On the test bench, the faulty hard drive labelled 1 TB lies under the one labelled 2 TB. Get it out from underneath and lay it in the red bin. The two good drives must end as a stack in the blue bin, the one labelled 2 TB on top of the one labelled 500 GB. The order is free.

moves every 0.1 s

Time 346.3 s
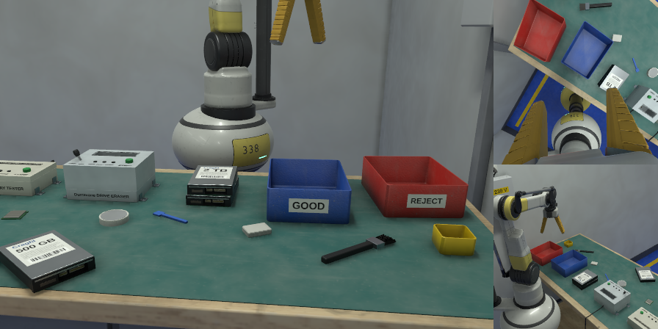C517 R530509526500600500422500438111e480424623

hold
R496502497
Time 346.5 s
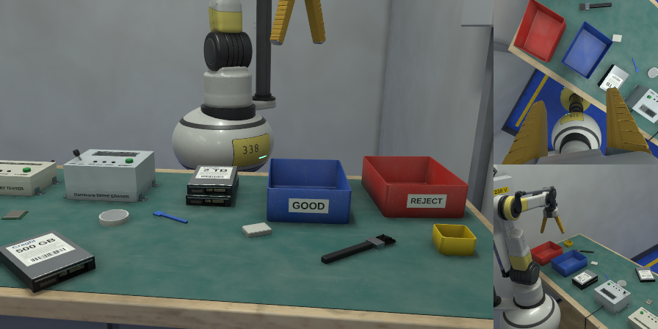C517 R530509526500600500422500438111e480424623

R490506491
R481511483
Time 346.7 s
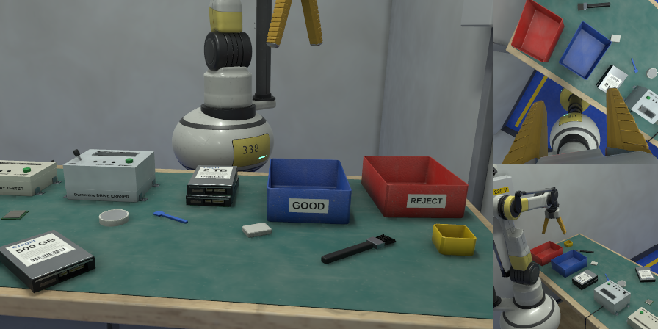C517 R527510523500600500422500438111e481424622

R473516475
R468519471499499500500
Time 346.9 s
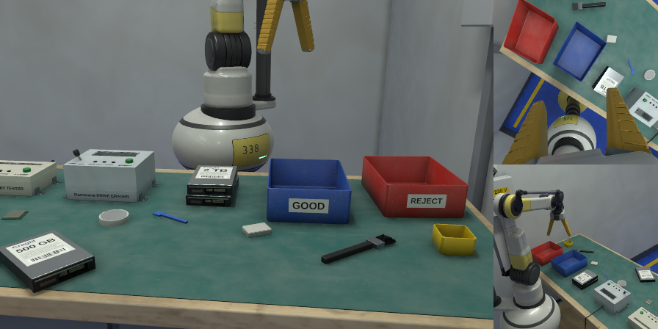C517 R521514517501600500422501438111e483424619

R464521467498498499500
R463522467
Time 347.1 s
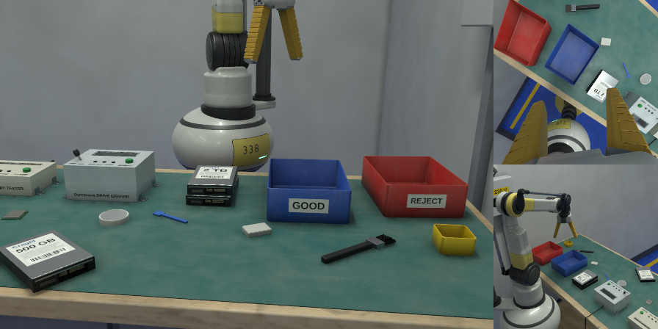C517 R513519510502600499423501436111e485424615

R462522466498499500500
R463521466498499500500
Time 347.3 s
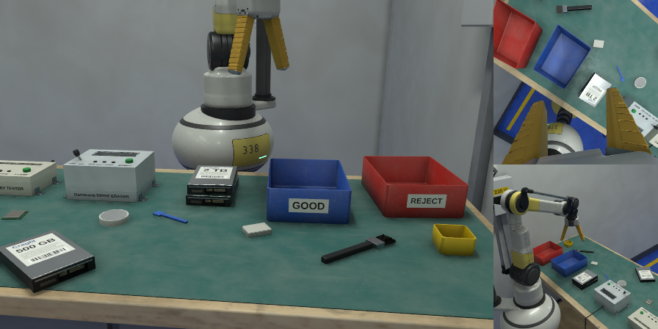C517 R505524503503600499423501436111e486424608

R463521467498498500500
R462522465497498500500
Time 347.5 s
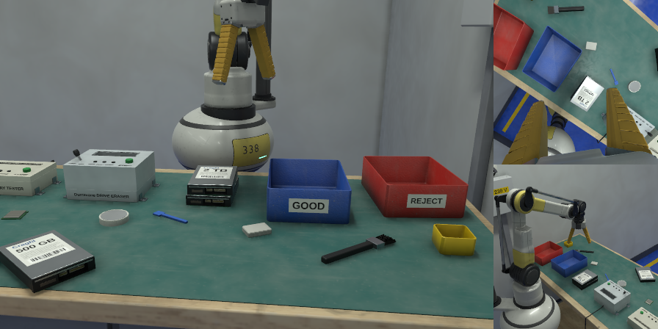C517 R497529496504600497424501435111e487424601

R463522465
R463522467498499500500
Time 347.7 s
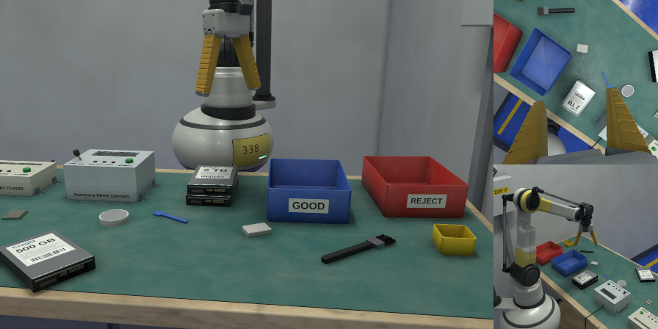C517 R489533488505600496425501434111e486426593

R463522467498498500500
R462522466498499500500
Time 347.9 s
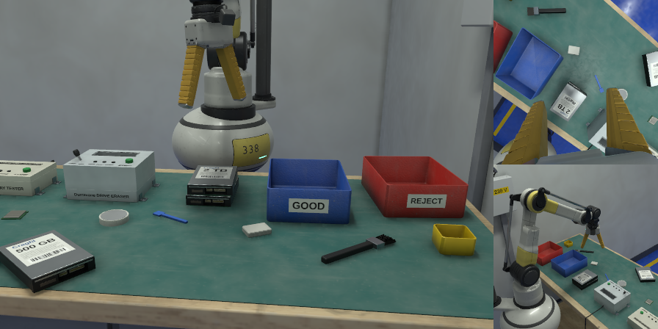C517 R481538481505600495426501433111e484428585

R462522465498499500500
R464521467498499499500
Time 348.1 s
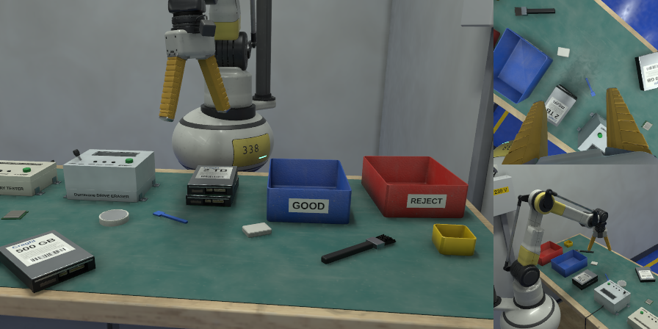C517 R472543473506600494426501432111e482431576

R463521467498498499500
R463521467
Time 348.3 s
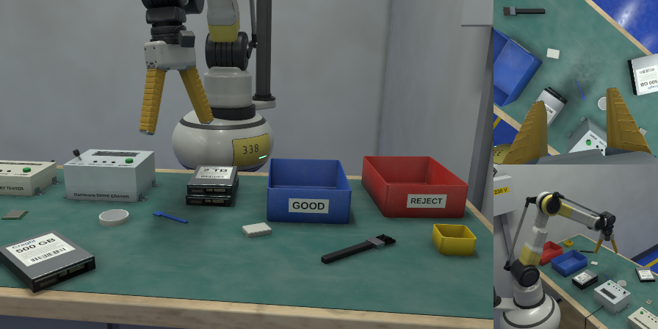C517 R464548466508599494427501431111e478435568

R464522466498499500500
R463522466498499500500
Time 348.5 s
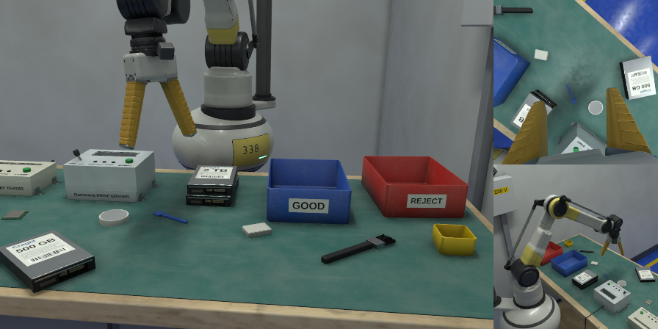C517 R457553459508599493428501431111e474440560

R463521467498499499500
R463521467498499499500
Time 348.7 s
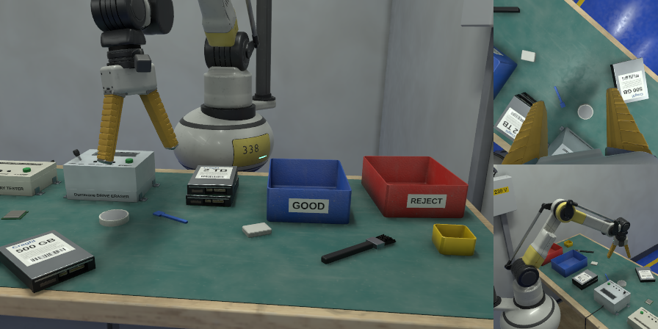C517 R448558451510599492429501430111e470446553

R463522467498499500500
R464522467498498500500
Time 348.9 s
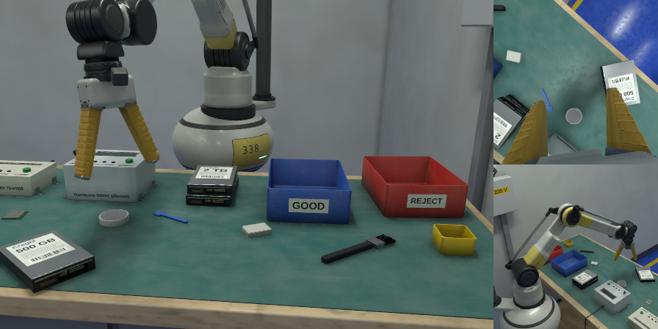C517 R440562444510599491429501429111e465454547

R463522466497498499500
R463522466
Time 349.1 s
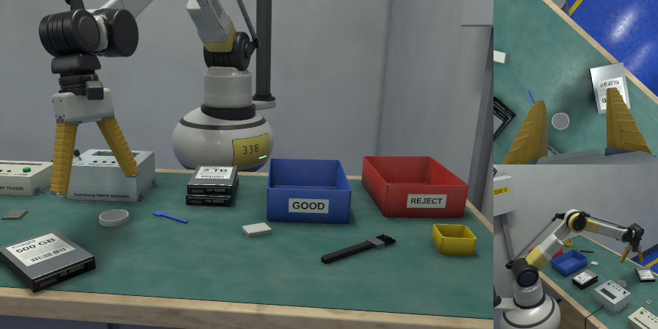C517 R432567437512599490430501428111e461462541

R462522466498499500500
R466521469498499500500
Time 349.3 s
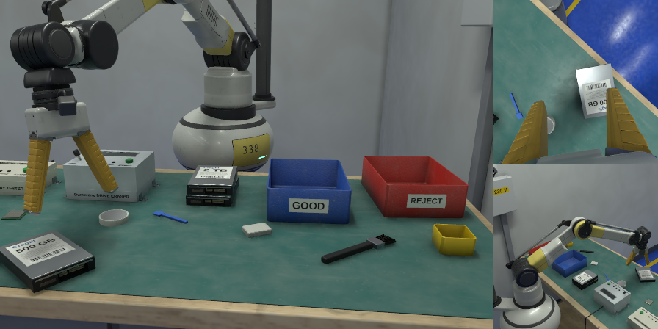C517 R424572430512599490431501427111e456473535

R470521472
R478519479498500500500
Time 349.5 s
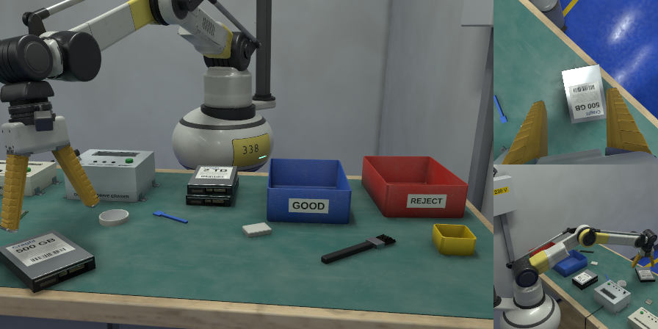C517 R418577424513599490431501427111e452485531

R486516486
R493510493
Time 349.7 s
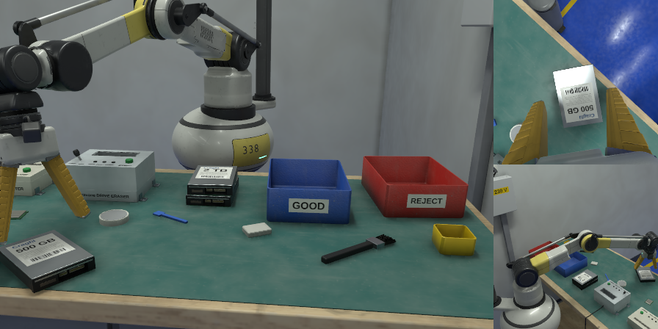C517 R415580422513599489431501427111e450493529

hold
hold
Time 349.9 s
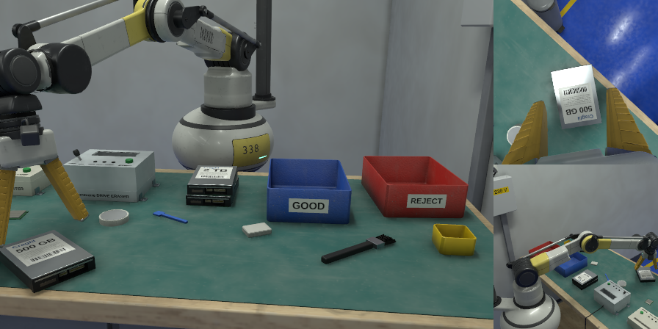C517 R415580421513599488431500427111e450495529

hold
hold
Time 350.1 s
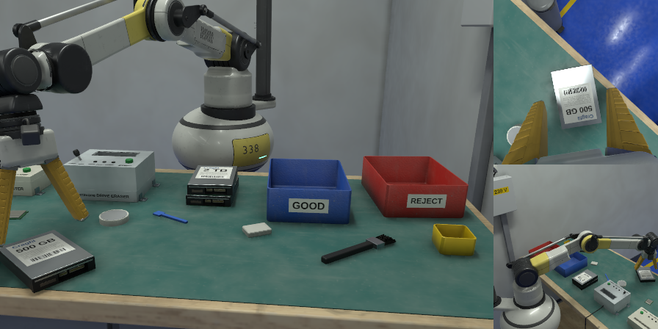C517 R415580421512599488431500427111e450494529

R500509499
R500519500
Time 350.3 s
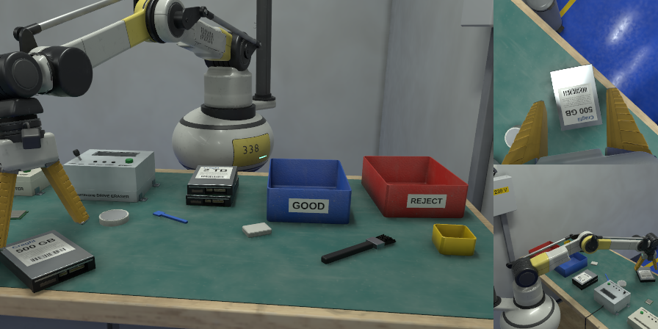C517 R415583421512599488431500427111e450495529

R500524500
R500525500
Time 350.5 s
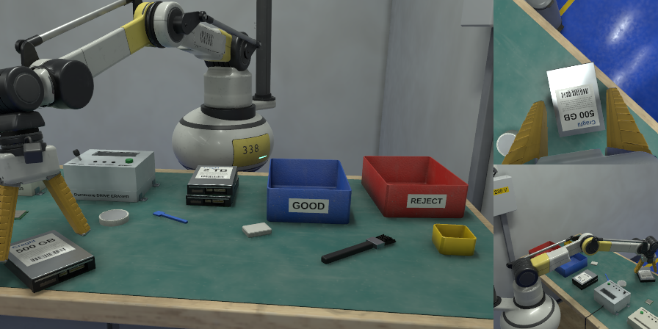C517 R415588421512598488431500427111e449498528

R500520500
R500514500
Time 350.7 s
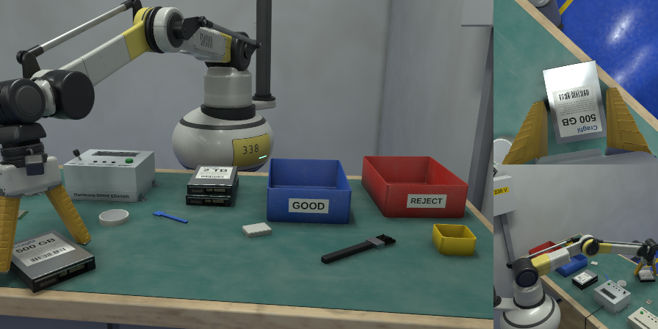C517 R415592421512598488431500427111e449501528

R500508500
hold
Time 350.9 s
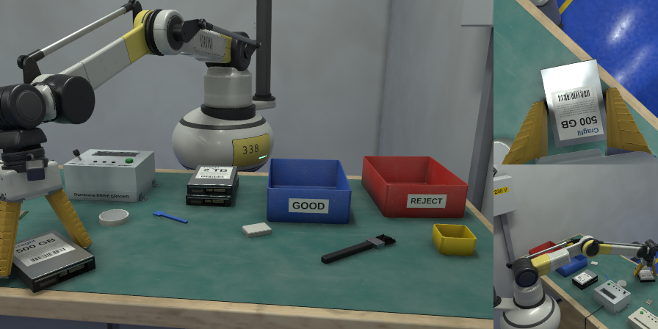C517 R415594421512598488431500427111e449502527

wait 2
R500500500500500500479
hold
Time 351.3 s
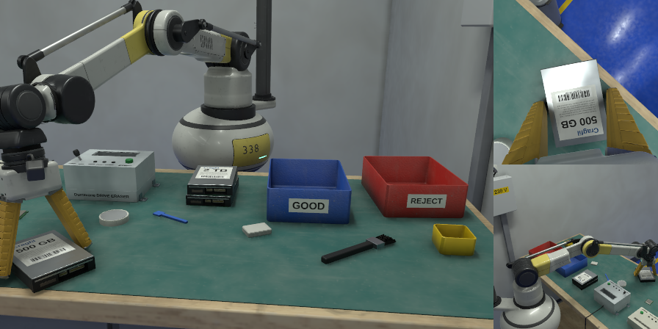C517 R415594421512599488431500427111e449502527

hold
hold
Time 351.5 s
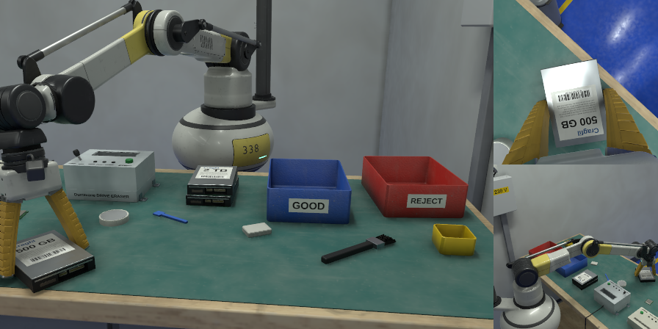C517 R415594421512599488431500427099e449503527

hold
hold
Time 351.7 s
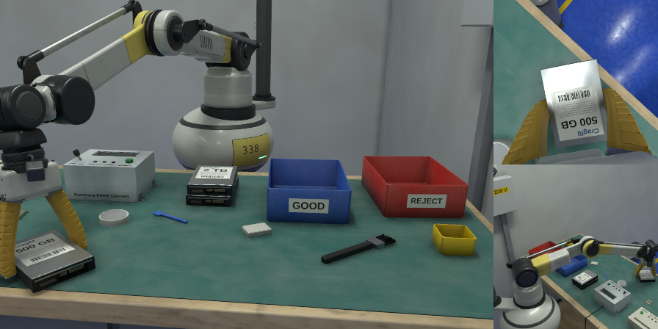C517 R415594421512598488431500427098e449503527

R500494501
R500486501
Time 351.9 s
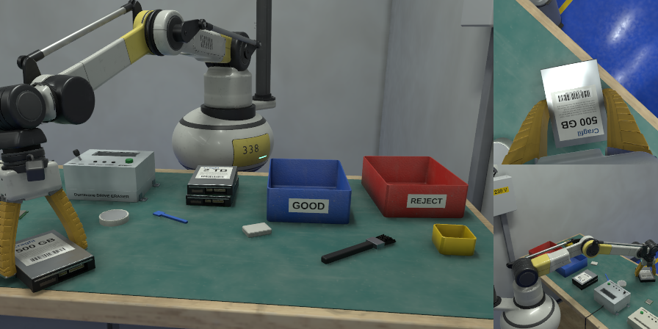C517 R415593421512598488431500427098e449502528

R505475503500501500500
R514464508500502500500
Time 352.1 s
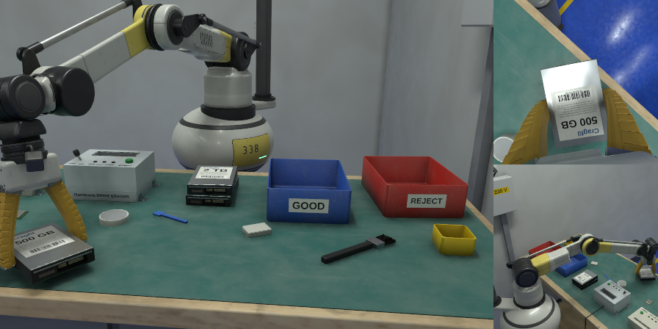C517 R416589422512598488431500428098e450497528

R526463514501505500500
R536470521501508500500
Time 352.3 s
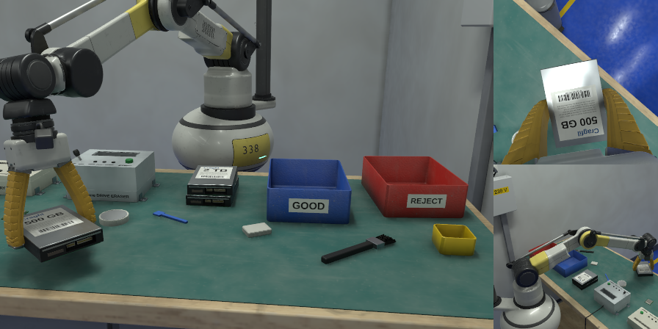C517 R421581425512599488428500430098e453485531

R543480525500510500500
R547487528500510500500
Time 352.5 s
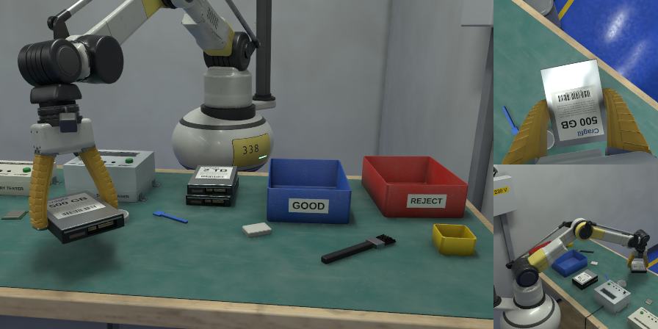C517 R430576430511598486423499436098e458473535

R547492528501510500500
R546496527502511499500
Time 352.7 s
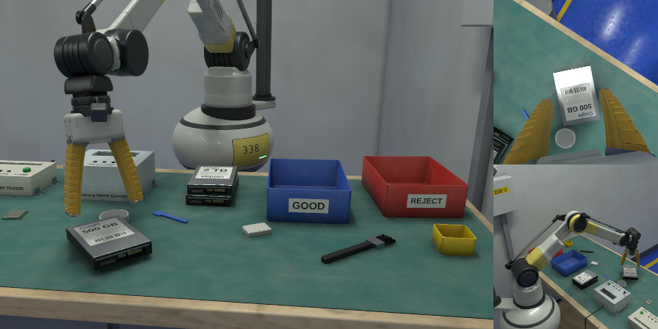C517 R440574436509598485419498442090e463463539

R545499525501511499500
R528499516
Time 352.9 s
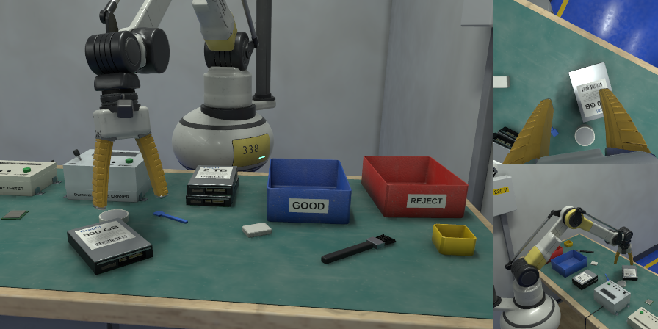C517 R450574442508598484414499449090e468457543

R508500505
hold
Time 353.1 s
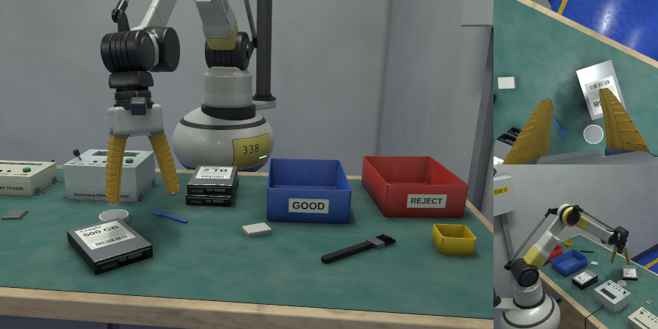C517 R453574443508598484413499450090e469456544

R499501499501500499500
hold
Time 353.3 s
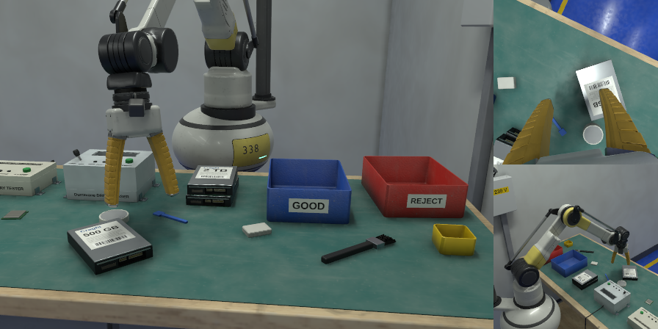C517 R453574443508599485413500450090e469456543

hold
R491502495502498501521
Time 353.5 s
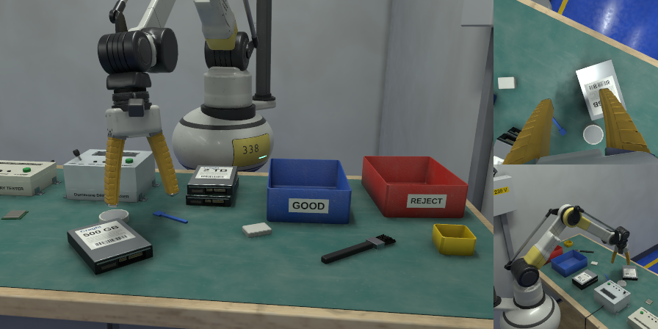C517 R452574443509599485413500450090e469456543

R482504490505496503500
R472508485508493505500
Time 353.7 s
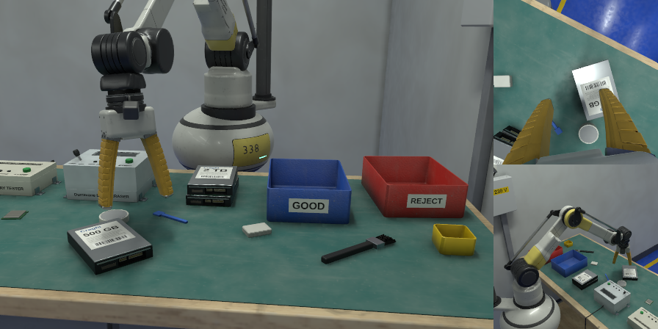C517 R449575441507599489415500448090e467460541

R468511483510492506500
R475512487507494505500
